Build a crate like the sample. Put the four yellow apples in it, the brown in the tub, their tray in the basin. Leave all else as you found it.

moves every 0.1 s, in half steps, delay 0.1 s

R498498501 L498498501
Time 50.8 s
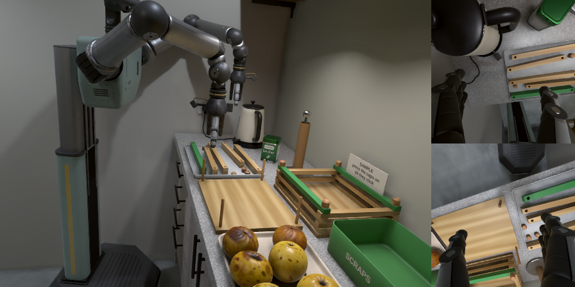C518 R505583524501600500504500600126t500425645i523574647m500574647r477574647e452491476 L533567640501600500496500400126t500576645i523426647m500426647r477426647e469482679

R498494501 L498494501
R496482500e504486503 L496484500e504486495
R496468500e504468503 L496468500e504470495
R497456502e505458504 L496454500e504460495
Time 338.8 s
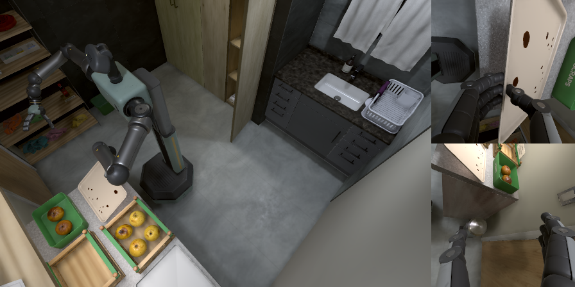C558 R223808466508558419445435448126t500425645i523574647m500574647r477574647e262752586 L342847400479595479432470433000t500512644i523495645m500495645r477495645e395751360

R516502484482528484500 L478430478484500516500t500477488i500509496m500510496r500509496e485428508
R516502486484528484500 L477432473484500516500e487428513
R516502484484528484500 L475432471484500514500e491434513
R516504484482528484500e519534510 L475432471484500514500e492430517
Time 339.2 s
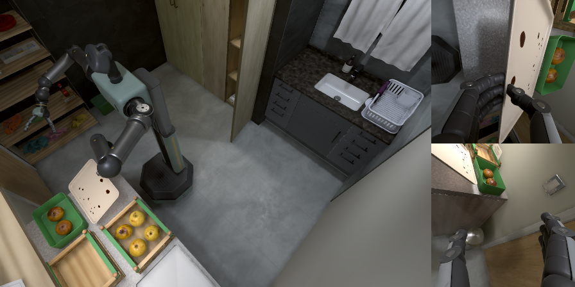C558 R226809462497546411428437470126t500425645i523574647m500574647r477574647e267759590 L336832395468589468437455437000t500512644i523495645m500495645r477495645e391734362

R516504484482530484500 L473432471486500515500e500432520
R516502484484530484500 L471434469487498513500e509448513
R516504482484528484500 L471442467489498511500e517468506
R516504482483528486500 L474458465t500476486e526480501
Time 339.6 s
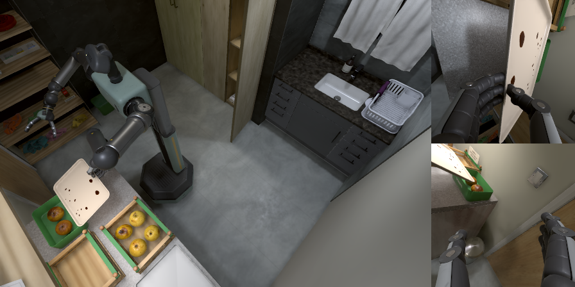C558 R228810458482536408417445495126t500425645i523574647m500574647r477574647e272767593 L329818388460583460442444441000t500512645i523495645m500495645r477495645e392721365

R516502482484528484500 L481474472
R516502482484528484500 L491488487
R514504483482528484500 L500496498
R514504483482528484500
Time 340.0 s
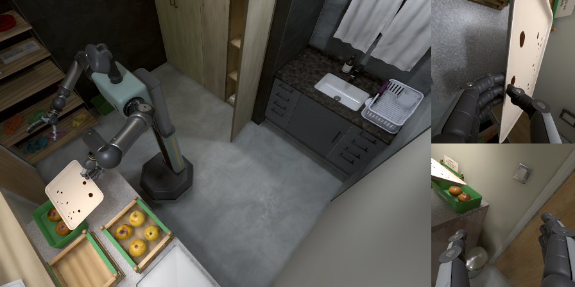C558 R230811454469528409412455517126t500425645i523574647m500574647r477574647e273772592 L326813383460582459443442442000t500512645i523495645m500495645r477495645e396718365

R516502484483528486500
R516502482484528484500
R516502480484528484500 L504498500
R516502480484528484500
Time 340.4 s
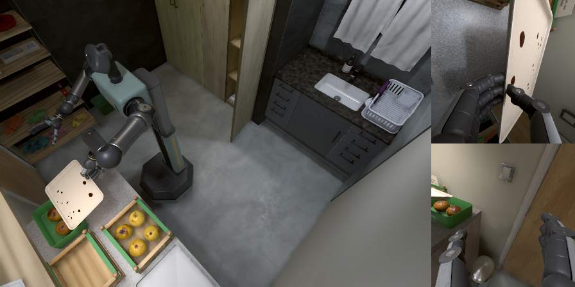C558 R232812450451521415414472543126t500425645i523574647m500574647r477574647e280790588 L325813383460582459443442442000t500512645i523495645m500495645r477495645e396718365

R516502480484528484500
R514502481484528484500
R514502483483526486500 Lm500509497r500508497
R511500487487520489500e544558448
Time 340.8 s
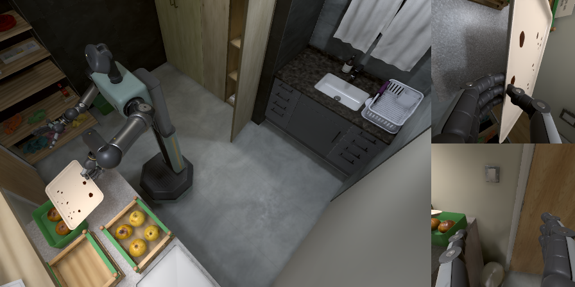C558 R234813446436518425423489563126t500425645i523574647m500574647r477574647e293811578 L326813383460582459443442442000t500512645i523495645m500495645r477495645e396718365

R509500493493512493500
hold
R500500502
hold
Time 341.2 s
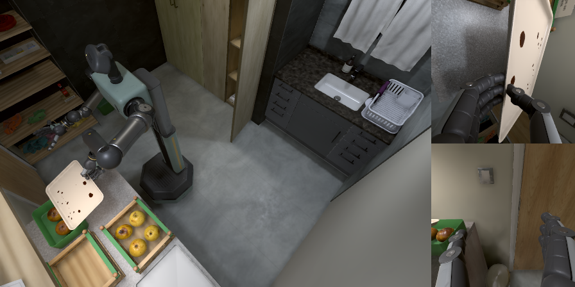C558 R236813444432517429428495569126t500425645i523574647m500574647r477574647e299819571 L326813383460582459443442442000t500512645i523495645m500495645r477494645e396718365

hold
Lt500475485
hold
B500503507
B501507519
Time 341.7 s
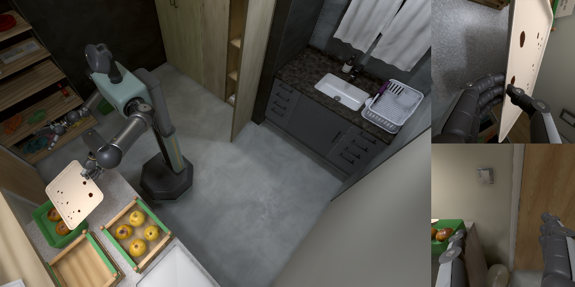C558 R235813444432517429428495569126t500425645i523574647m500574647r477574647e299819571 L326813383460582459443442442000t500512645i523495645m500495645r477494645e396718365

B501513532
R509496495 B501518544
B501523556
B501526563
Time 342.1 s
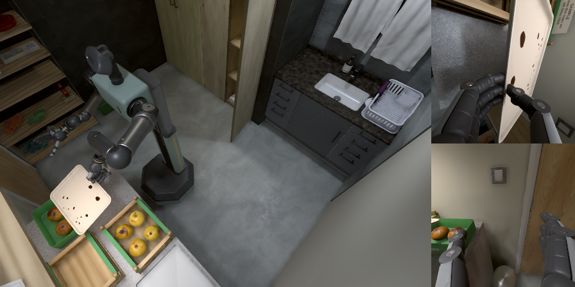C558 R243813428438517423422495562126t500425645i523574647m500574647r477574647e297819559 L339813375464582455448442437000t500512644i523495645m500495645r477494645e412718363

B500529570
B500531574
Li500508497 B501530575
B501529573
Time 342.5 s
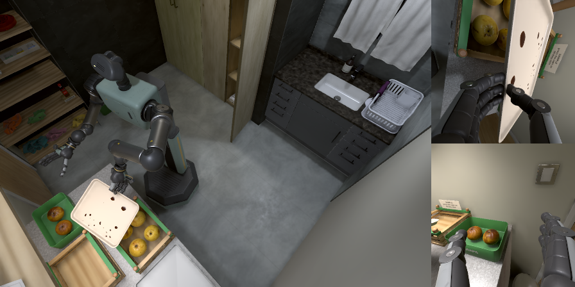C558 R267813397453517413412495547126t500425645i523574647m500574647r477574647e295819532 L370813362472582450460442428000t500512644i523495645m500495645r477494645e448718364

L500498502498498502500 B500528571
B500526563
L499496506 B501523556
B501518545
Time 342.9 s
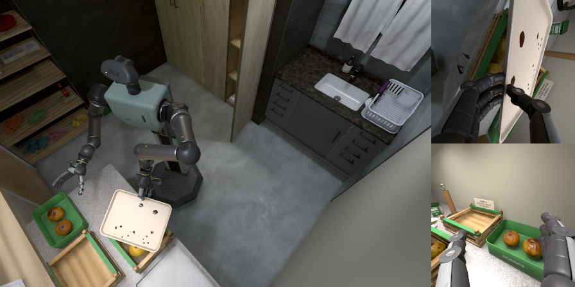C558 R305813363475517405403495525126t500425645i523574647m500574647r477574647e299819505 L413813353485581444480442421000t500512644i523494645m500495645r477495645e483718372

B501513533
B501508520
B501503508
B502503509
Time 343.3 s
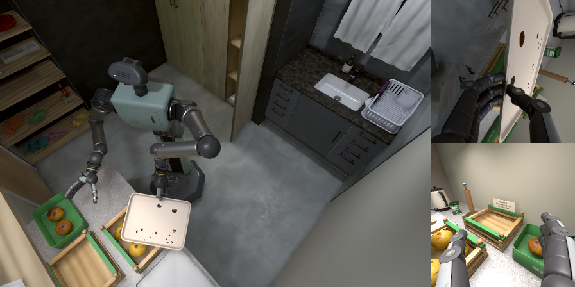C558 R324813352485517403401495515126t500425645i523574647m500574647r477574647e303819491 L433813353490581443488442420000t500512644i523494645m500495645r477495645e500718379

B505506520
Lt500474484r500508497 B509511534
B512515547
B515519557
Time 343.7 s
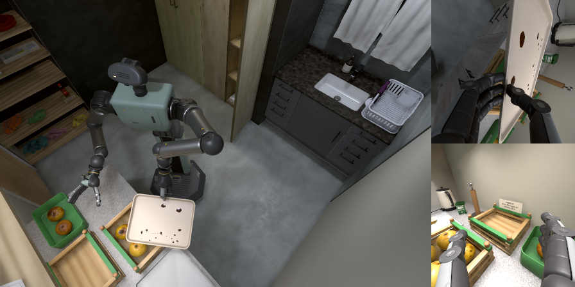C558 R332813345491517402400496508126t500425645i523574647m500574647r477574647e305819482 L441813353495581442492442419000t500512644i523495645m500495645r477494645e508718382

B516522565
B517523569
B518524573
B518524575
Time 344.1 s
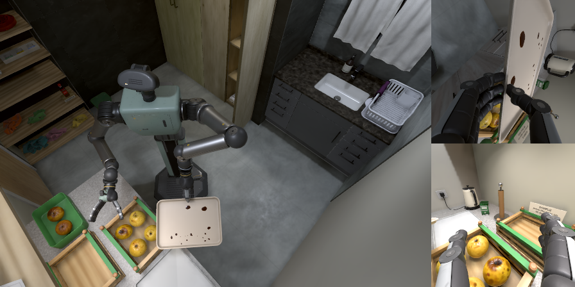C558 R370813323510517402401495489126t500425645i523574647m500574647r477574647e315819454 L475814352505581442508442419000t500512644i523494645m500495645r477494645e533718395

B517524573
B517523569
B515520561
B513517554
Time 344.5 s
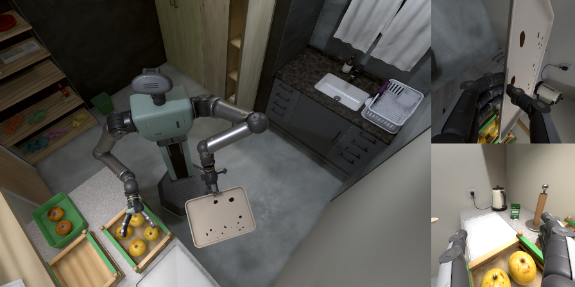C558 R409813311529517406405495470126t500425645i523574647m500574647r477574647e332819425 L506813359517581444524442422000t500512644i523494645m500495645r477494645e558718414

B510513541
B507509528
B504505515
B502501507
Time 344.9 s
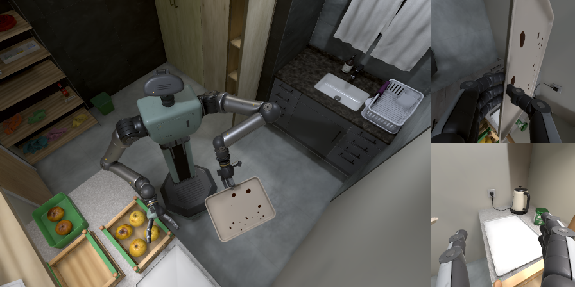C558 R441813306542517411410495456126t500425645i523574647m500574647r477574647e345819410 L530813369524581447535442427000t500512644i523494645m500495645r477494645e571718429

B505501512
L496498500 B510502525
B515504539
B520506550
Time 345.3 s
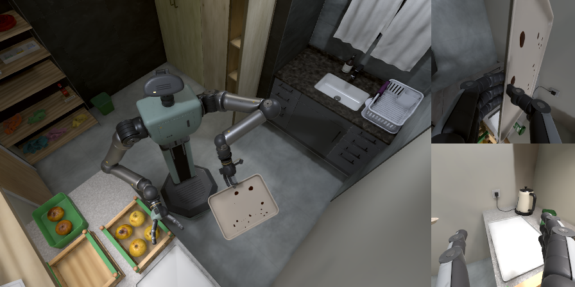C558 R449813305547517413413495452126t500425645i523574647m500574647r477574647e350819403 L535813372528581449539442429000t500512644i523494645m500495645r477494645e574718433

B524508560
B527509566
B529510573
Lt500474483m500508497r500507498 B529510574
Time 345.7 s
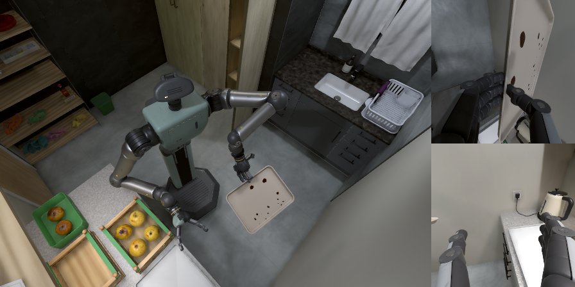C558 R485813301561517423422495437126t500425645i523574647m500574647r477574647e369819381 L558813382536581455551442436000t500512644i523494645m500495645r477494645e585718449

B528510576
B527509572
B526509567
B523508559
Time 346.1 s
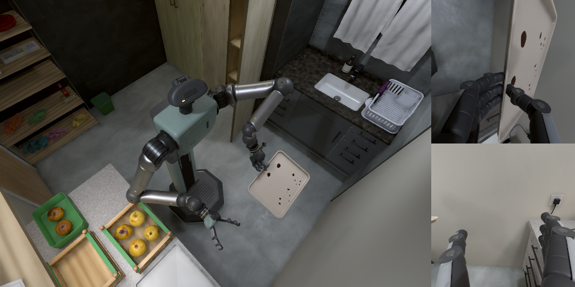C558 R530813306577517438438495421126t500425645i523574647m500574647r477574647e398819358 L582813401545581464564442449000t500511644i523494645m500494646r477494646e593718473

B519506548
Li500508497r500509497 B515504537
B510503525
B504501512
